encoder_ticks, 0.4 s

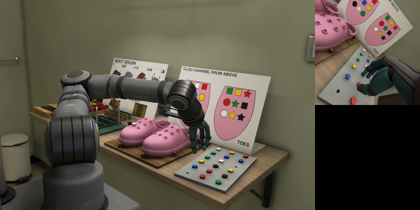R joints -63 77 -101 132 110 78 -75, 451 -59 81, 3 0 -100, 100 1 3, 25, tips 13 20 105, 20 58 105, 5 58 105. Torso joints 531. Base. Camera -238 -530 420, 71 67 -24, 69 -72 3
1335,2919,895,3547,3294,2931,1192,25,13,20,105,20,58,105,5,58,105,531,0,0,2048

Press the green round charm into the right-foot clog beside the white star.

1555,2915,1010,3499,3364,2961,1030,25,13,21,105,20,58,105,5,58,105,531,0,0,2048
